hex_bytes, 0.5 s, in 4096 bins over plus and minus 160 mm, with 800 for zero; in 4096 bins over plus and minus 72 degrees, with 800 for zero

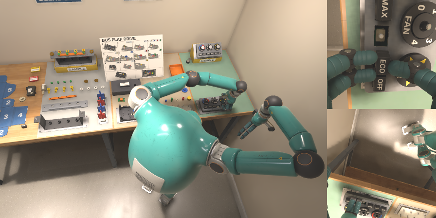R 541 972 541, 0 100 0, -84 0 -55, 126, tips 0 -75 146, 12 74 147, -12 74 147. L 497 1167 827, -12 99 12, -19 -14 97, 12, tips 0 16 129, 12 -13 130, -12 -13 130. Base. Camera 1217, 7 83 55, 100 -8 0

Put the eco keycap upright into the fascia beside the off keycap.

8008008008008008000008008008008008008008008008007CF7D584A81A7957FAFFF800800800800800800800800800800800800
